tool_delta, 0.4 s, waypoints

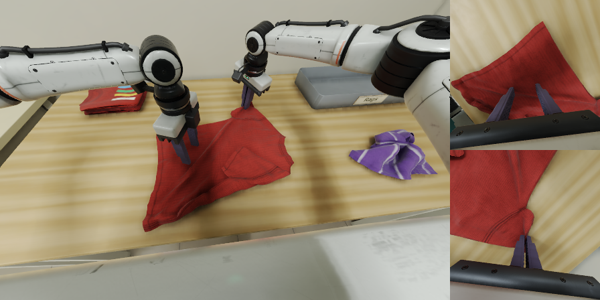R 85 406 521, -3 97 22, -64 -19 74, 5. L -105 380 268, 0 100 0, 25 0 97, 58. Base. Head -7 54. Camera 429, 0 81 58, 100 0 0

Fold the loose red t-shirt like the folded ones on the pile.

R500500500500500500501 L579535502499500471485 B500500500 E501500
